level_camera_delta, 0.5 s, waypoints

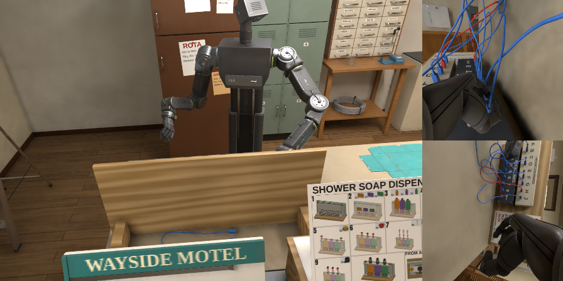R -280 867 1359, -57 68 -46, 63 0 -78, 16, tips 14 19 91, 14 60 91, 5 37 62, -8 34 55, -18 33 50. L 203 951 1025, 1 70 -71, 100 3 4, 0, tips 16 -32 88, 16 -45 90, 5 -36 58, -8 -33 52, -17 -32 47. Base. Camera 1019, -2 54 84, 100 4 0

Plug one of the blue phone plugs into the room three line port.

R500500500501501500500t500500500i499501500m500500499r500500500l500500500 L502499491499500499500t498496499i500504498m500499495r500499496l500499496 B500500500
